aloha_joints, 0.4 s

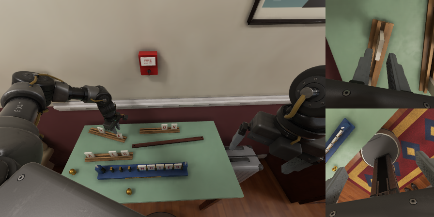R joints 141 23 -112 138 -54 30 -144, 362 -151 469, 0 0 -100, -18 -98 0, 110. L joints 82 55 -119 87 -54 -3 35, 492 471 103, 0 0 -100, -100 -5 0, 24. Torso joints 909. Head 20 45. Camera 145 28 788, 66 24 -71, 34 -94 0
[1.438, 0.958, -2.076, 1.513, -0.943, -0.049, 0.616, 0.22, 2.465, 0.393, -1.958, 2.409, -0.943, 0.528, -2.510, 1.00, 0.909, 0.350, 0.785]

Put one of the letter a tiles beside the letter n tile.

[1.372, 0.926, -2.075, 1.450, -0.889, -0.049, 0.594, 0.22, 2.465, 0.393, -1.958, 2.409, -0.943, 0.528, -2.510, 1.00, 0.909, 0.350, 0.785]
